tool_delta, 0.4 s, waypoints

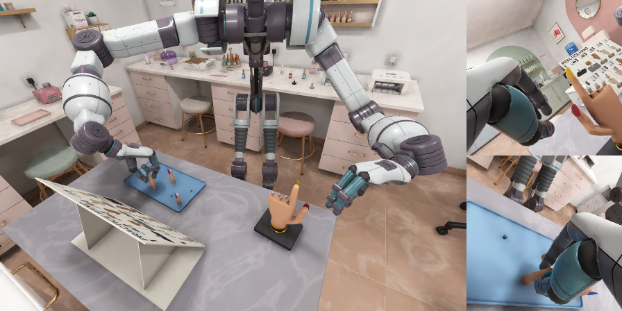R -363 578 615, 12 98 -17, 79 1 61, 1, tips 22 42 152, 24 74 154, 9 53 90. L 239 452 349, -61 74 -28, 67 67 31, 10, tips 22 -43 153, 30 -73 155, 6 -73 155. Base. Camera 646, -3 62 78, 100 6 0

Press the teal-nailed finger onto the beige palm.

R494500475500500500499t501509498i502492498m500500494 L500500500500500500501t500500500i500500500m500500500 B500500500
